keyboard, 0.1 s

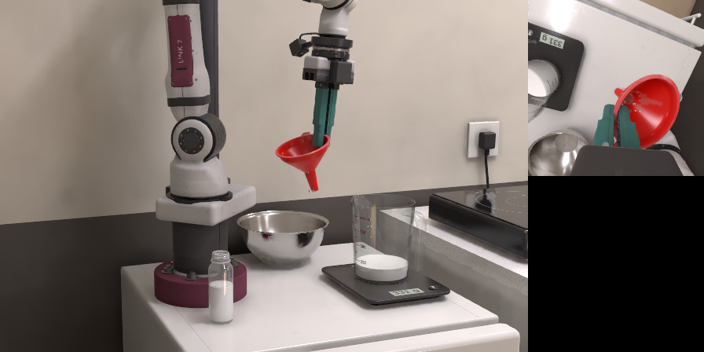R 98 227 1477, -10 99 -6, -81 -12 -57, 4. Camera 524, 0 19 98, 100 0 0

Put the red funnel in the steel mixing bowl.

> d6 w16 i1 q6 l1
